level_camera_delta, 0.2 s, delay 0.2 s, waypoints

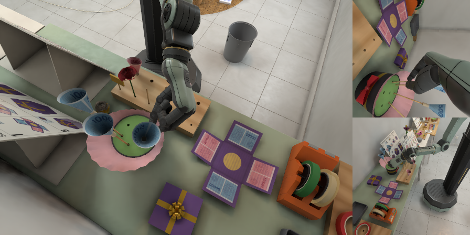R -34 458 212, -63 60 -49, 64 5 -76, 0, tips 20 45 148, 22 65 150, 8 53 81, -14 50 72. Camera 1369, 3 89 46, 100 -4 0

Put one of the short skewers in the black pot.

R501499500t500497500i500503500m500500500r500499501
